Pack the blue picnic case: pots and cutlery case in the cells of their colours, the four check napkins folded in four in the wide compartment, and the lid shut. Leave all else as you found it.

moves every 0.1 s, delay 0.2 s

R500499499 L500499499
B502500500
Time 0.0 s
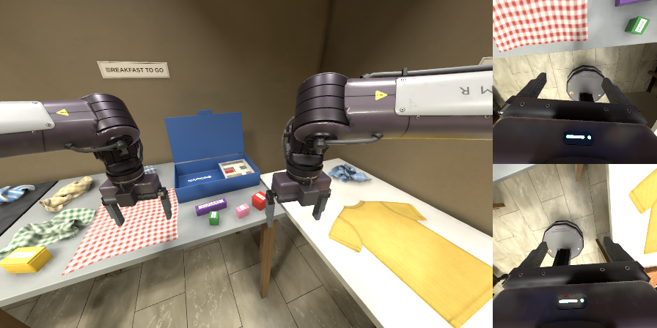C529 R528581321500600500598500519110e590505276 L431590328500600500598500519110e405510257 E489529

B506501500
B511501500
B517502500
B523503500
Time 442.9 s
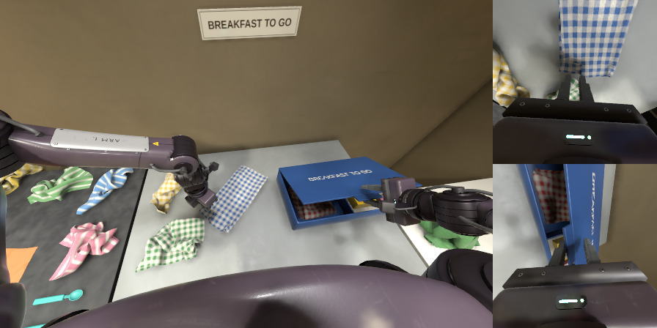C552 R593618312489581558486441579034e617532203 L462648312500600500581500441016e403541288 E492552

R498486509496500499500
R498485510496500499500
R498485510496500500500
R498486510496500500500
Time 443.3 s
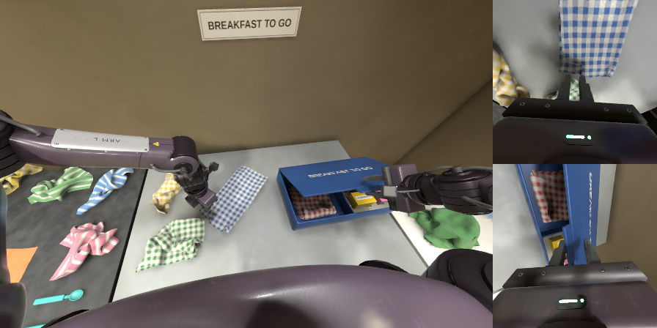C552 R593612315491584553485446583035e620533209 L462649312500600500581500441016e403541287 E492552

R498487510497500499500
R498486511498500499500
R498486511498500500500
R497487511498500500500
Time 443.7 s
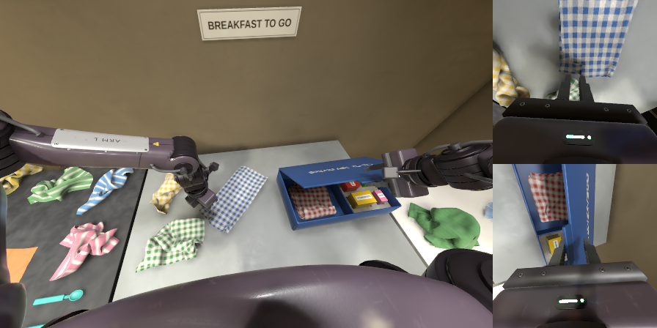C552 R592606320491587548484451586034e624534217 L462649312500600500581500441016e403541287 E492552

R497488511498500499500
R497488512498500499500
R497488512498500500500
R498489512498500500500
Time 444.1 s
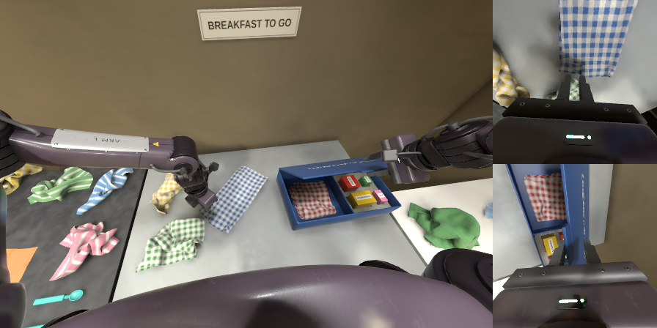C552 R591601325492589545484454588034e627536226 L462649312500600500581500441016e403541287 E492552

R498489513498500499500e504504526
R497489513498500499500e502501527
R497490512498500500500e502505525
R497490513498500500500e502509527
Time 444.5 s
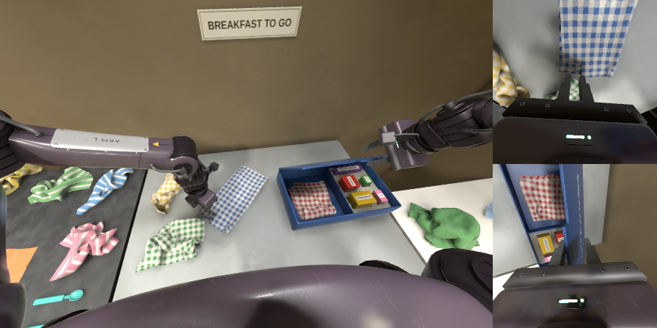C552 R591596331492591542484458589034e629538236 L462649312500600500581500441016e403541287 E492552

R497491512499500499500e501510526
R498494508498500499500e500508522
R499496506e498503518
R498496506498500500500e498496514
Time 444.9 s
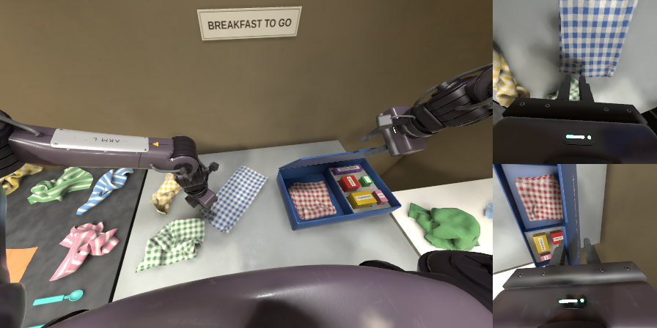C552 R589592337493592539484460590034e629540247 L462649312500600500581500441016e403541287 E492552

R498495507498500499500e497491514
R498495507498500499500e495483511
R497494508498500500500e492470507
R497493511498500500500e487459507
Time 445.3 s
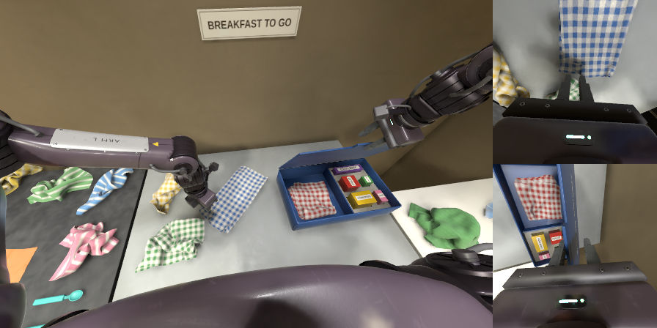C552 R589590341494593535484464592034e628539253 L462649312500600500581500441016e403541287 E492552

R497493513497500499500e482455510
R496493514497499499500e479460514
R496494515497499499500e480469517
R497494515497500499500
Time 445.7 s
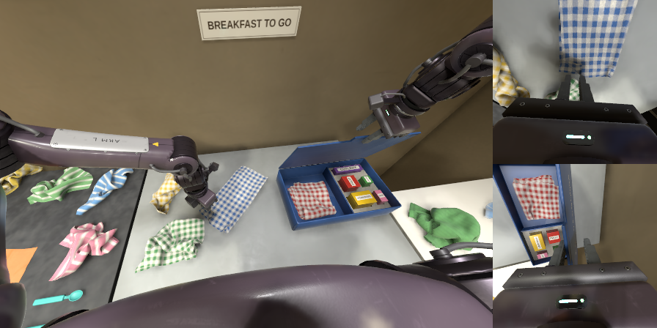C552 R588588346494595531484468593034e623523257 L462649312500600500581500441016e403541287 E492552

R497495514497500500500
R497495514497500500500
R497495514497500499500
R497496515497500499500
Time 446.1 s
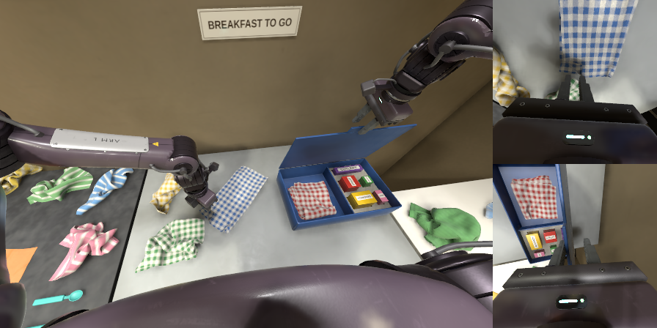C553 R587586353495596526483474595034e615512264 L462649312500600500581500441016e403541287 E492552

R497497516497500499500e483495523
R497497515497500499500e484497523
R497498515497500500500
R497498515498500500500
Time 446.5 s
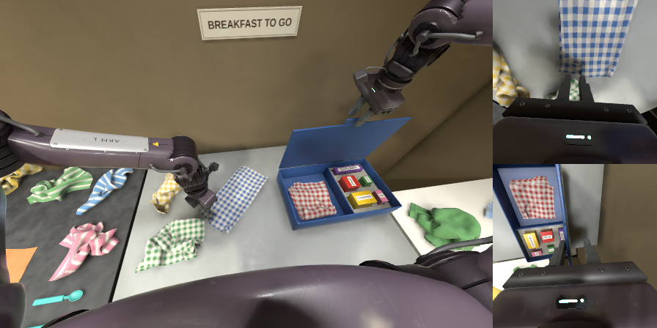C552 R586584360496598521482479596034e607508273 L462648311500600500581500441016e403541287 E492552

R497498516498500499500
R496499517497500499500
R496500518496500499500
R496501519496500499500e473507530
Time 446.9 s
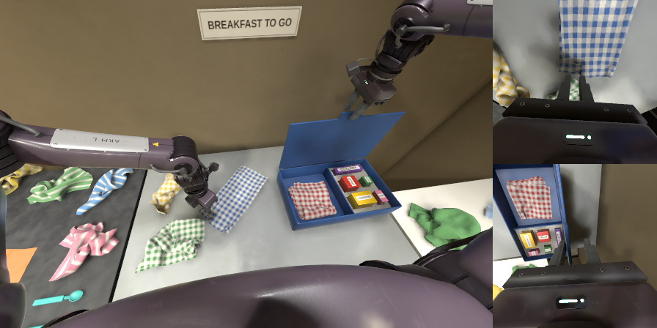C553 R585584368497599516482484597034e600506281 L462649311500600500581500441016e403541287 E492552

R496501519497500499500e475513530
R497500511498500500500e483511521
hold
R500498497
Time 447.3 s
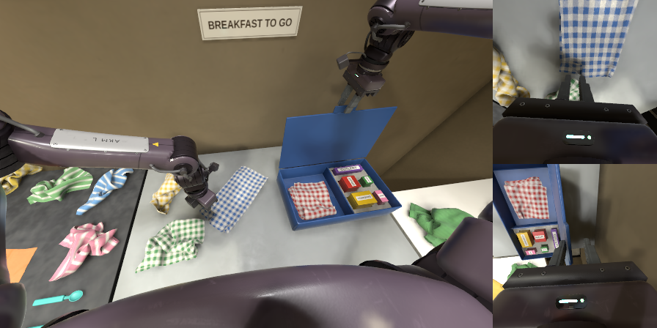C553 R583585377498600510482490598034e589509292 L462649311500600500581500441016e403541286 E492552

hold
hold
hold
R498500499
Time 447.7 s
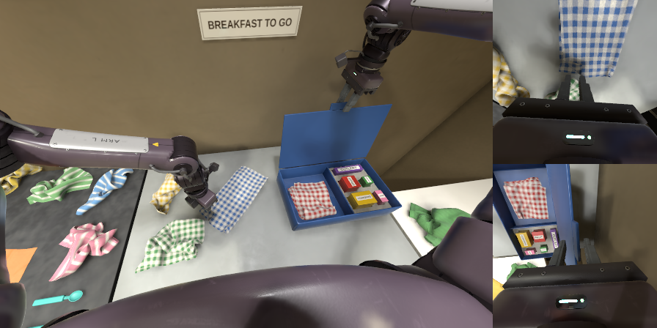C553 R583585378498600509482491598034e588509294 L462649311500600500581500441016e403541287 E492552

hold
hold
hold
R499490498502500500500
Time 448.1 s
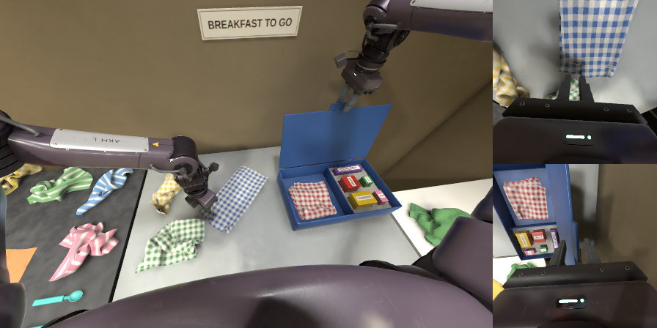C553 R583585378498600509482491598034e588509294 L462649311500600500581500441016e403541286 E492552

R499482498505501500500
R499479497506501500500
R499480497505500500500
R499487498
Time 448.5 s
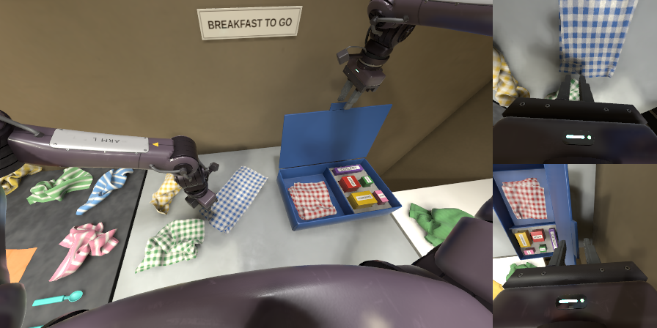C553 R583581377498599513483487598034e590508291 L462649311500600500581500441016e403541286 E492552

hold
hold
hold
hold
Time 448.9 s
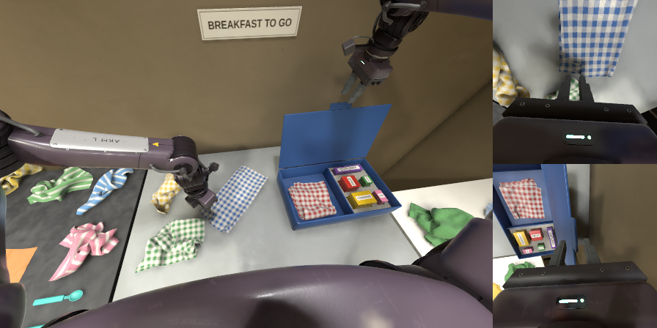C552 R583576377498599517483483597034e591506289 L462649311500600500581500441016e403541287 E492552

hold
R499498497
R499498497
hold
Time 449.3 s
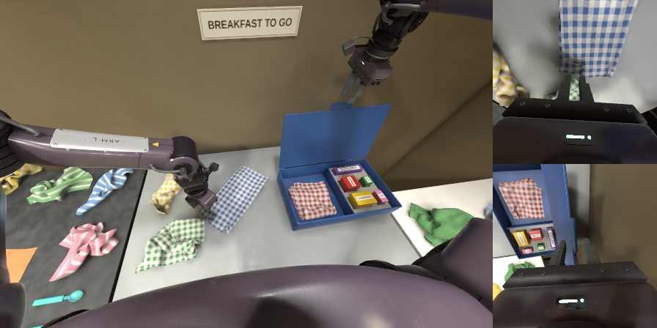C553 R583576377498599517483483597034e591506288 L462649311500600500581500441016e403541286 E492552

hold
R498498483
R498496467501501500500
R498494461501501501500
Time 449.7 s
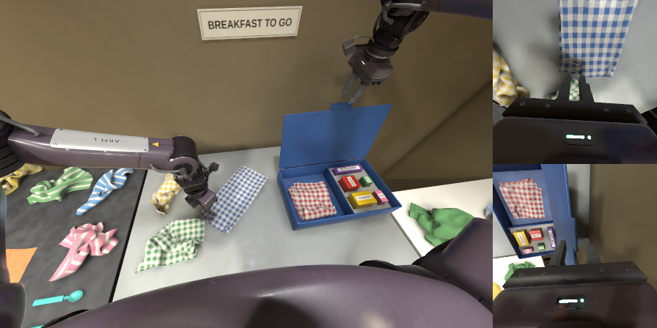C553 R583576376498599517483483597034e591506288 L462649311500600500581500441016e403541286 E492552

R498495461500501501500
R496498464e514497476
R493500466499501500500e509494476
R488502466497503500500e505493481
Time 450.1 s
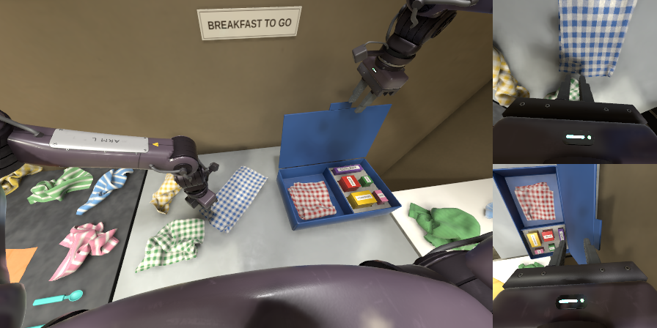C552 R582574360497598518484482597034e603505276 L462648311500600500581500441016e403541287 E492552

R484505465496504500500e500492486
R481508465495504499500e498492488
R480509466495504500500e499497493
R479509467495505500500
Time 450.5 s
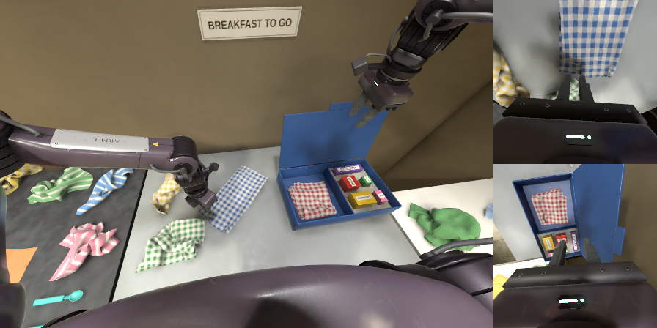C553 R577577345498599514489486598034e607503266 L462649311500600500581500441016e403541287 E492552

R479509467495505500500
R480509467496504500500e498495494
R479509467496504500500e496493494
R479509466495504500500
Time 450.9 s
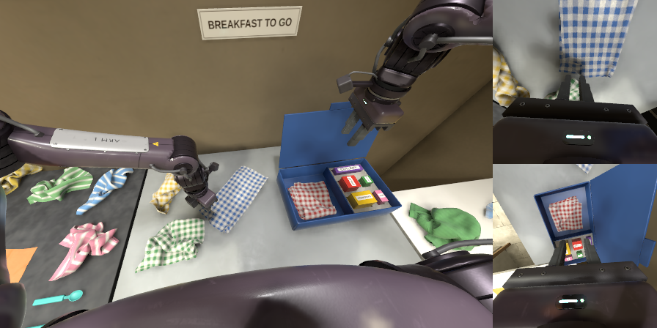C553 R568581331499600507496493600034e608502262 L462649311500600500581500441016e403541287 E492552

R481508468495504500500
R488504481
R496501493499501500500
hold
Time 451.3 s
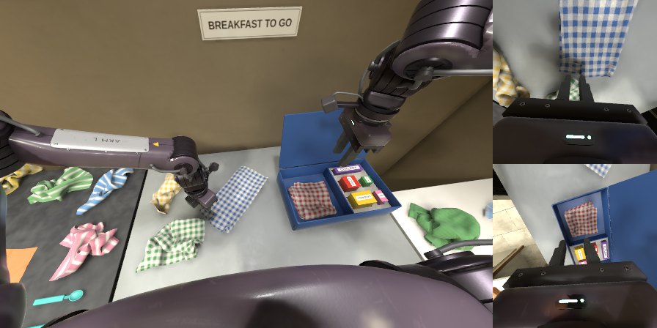C552 R560585318500600501502499600034e608501259 L462649312500600500581500441016e404541287 E492552

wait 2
R499499499
hold
R501499499500501501500
R503499500501503502500
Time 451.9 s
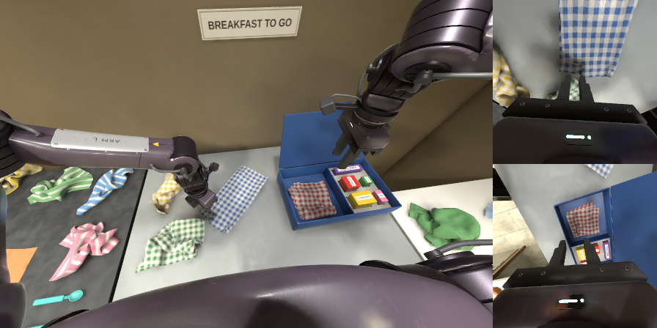C552 R560585317500600500502500600034e608501259 L462649312500600500581500441016e403541287 E492552

R505499501501505502500
R507500500501506503500e506505495
R509501501502508505500e509508491
R510501501502510506500e511512490
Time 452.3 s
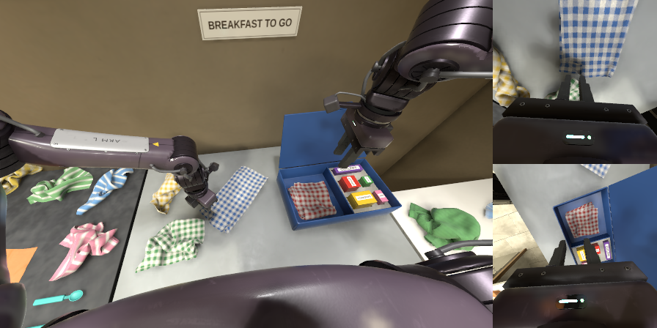C552 R561585318498600501507499600034e610503258 L462649312500600500581500441016e403541287 E492552

R510502501501511507500e513515491
R510504502501512508500e514518491
R509506502501513509500e515521491
R506508501500514510500e516525491
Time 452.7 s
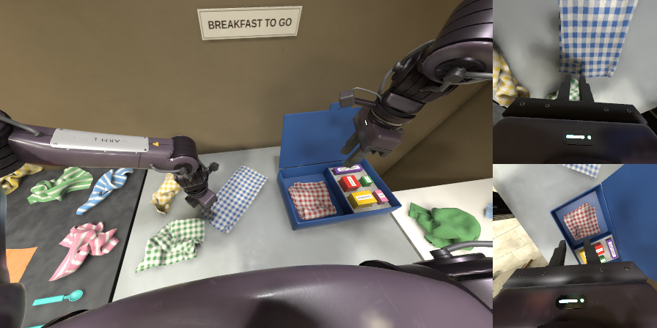C552 R566586319489599504521498598034e616509253 L462649312500600500581500441016e403541287 E492552

R502510501500513511500e516529493
R498512501499512512500
R493514501498512512500
R486516501496510513500e511536505
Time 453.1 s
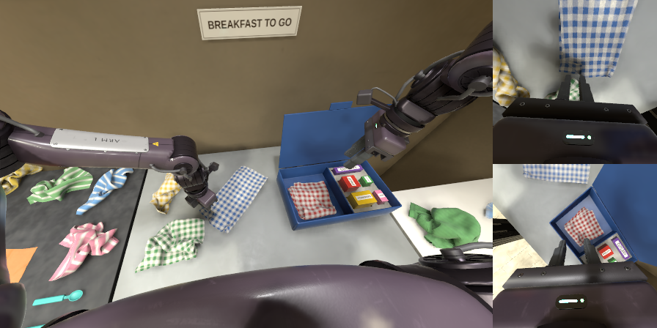C552 R568590320474596508540503591034e623521248 L462649312500600500581500441016e403541287 E492552

R479517502496508513500e509539510
R474518502495507512500e507540514
R467517501494505512500e503540520
R461515500494502511500e499539525
